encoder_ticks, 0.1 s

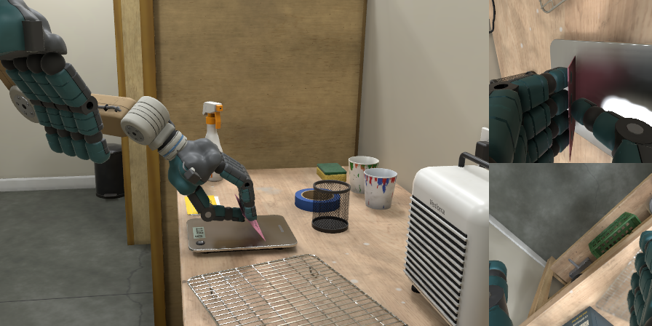R joints 63 -12 58 3 -117 -62, 609 36 302, 0 0 -100, 0 100 0, 156, tips 0 -96 181, 43 93 184, 14 93 184, -14 93 184, -43 93 184. L joints 6 26 85 -9 -61 54, 556 550 72, 50 50 -71, -50 -50 -71, 0, tips 0 14 179, 43 -9 183, 14 -9 183, -14 -9 183, -43 -9 183. Torso joints 733. Camera 1202 -290 463, -58 77 -27, 80 60 0
2770,1911,2710,2084,721,1337,156,0,-96,181,43,93,184,14,93,184,-14,93,184,-43,93,184,2116,2348,3017,1951,1359,2661,0,0,14,179,43,-9,183,14,-9,183,-14,-9,183,-43,-9,183,733

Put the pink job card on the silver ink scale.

2772,1912,2705,2085,723,1337,156,0,-96,181,43,93,184,14,93,184,-14,93,184,-43,93,184,2112,2345,3016,1948,1362,2662,0,0,14,179,43,-11,183,14,-11,183,-14,-11,183,-43,-11,183,733
